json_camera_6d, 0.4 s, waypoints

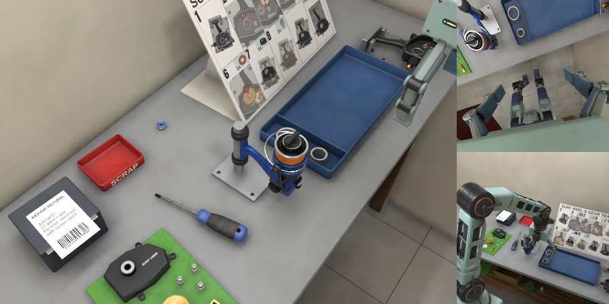R 300 -86 674, 1 62 78, 69 -57 44, 138. Base. Camera 746, -2 -62 -78
{"arm": {"position": [0.300, -0.086, 0.674], "rotation": [-0.720, -0.537, 0.440, 0.694, -0.568, 0.443], "gripper": 0.138}, "base": [0.000, 0.000, 0.000]}

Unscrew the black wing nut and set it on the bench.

{"arm": {"position": [0.299, -0.086, 0.674], "rotation": [-0.720, -0.535, 0.442, 0.694, -0.569, 0.441], "gripper": 0.138}, "base": [0.047, 0.047, 0.000]}
